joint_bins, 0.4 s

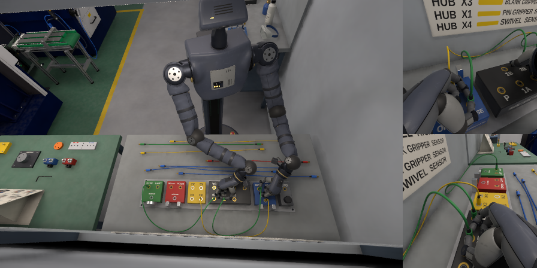R joints 43 -1 -55 60 -18 -111 161, 616 -139 64, 61 -26 -75, -36 -93 4, 2, tips 19 35 107, 18 57 108, 7 45 62, -10 43 55, -22 42 51. L joints 31 12 -20 69 61 -60 -4, 610 59 58, -19 -58 -79, -93 36 -4, 1, tips 19 -35 107, 18 -58 109, 6 -45 63, -10 -43 56, -22 -42 51. Torso joints 806. Base. Camera 760 -217 1053, -49 5 -87, 24 97 -8

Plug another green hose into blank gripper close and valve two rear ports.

128 129 128 130 128 126 127 14 126 108 141 124 147 140 128 128 127 128 128 128 128 128 128 128 128 128 129 128 127 129 12 126 149 141 124 108 142 128 128 128 128 128 128 128 128 128 128 128 128 128
